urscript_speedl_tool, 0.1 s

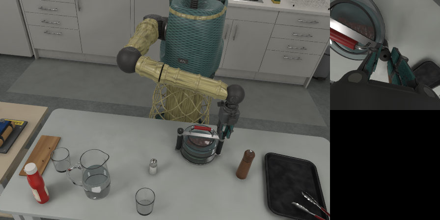R 349 912 926, 1 100 0, 99 -1 12, 27. Base. Camera 1071, 5 65 76, 100 -7 0

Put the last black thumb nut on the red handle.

speedl(in_tool([-0.002, -0.001, 0.010, 0.00, -0.04, -1.98]), a=5)
rq_move(255)
set_base([0.000, 0.000, 0.00])
